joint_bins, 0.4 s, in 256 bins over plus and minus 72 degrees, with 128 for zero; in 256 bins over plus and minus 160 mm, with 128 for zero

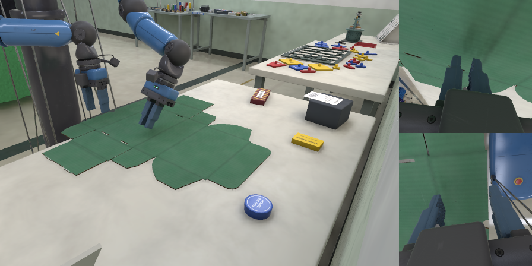R joints -42 -21 110 -8 -85 129, 281 -74 46, 15 -4 -99, -99 -7 -15, 60. L joints -20 16 64 31 -79 106, 474 -46 41, -12 -50 -86, 99 0 -14, 14. Torso joints 774. Base. Camera 1028 -570 408, -50 73 -47, 81 59 4

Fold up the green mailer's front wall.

122 129 125 128 132 140 163 128 128 128 128 128 128 37 128 128 128 128
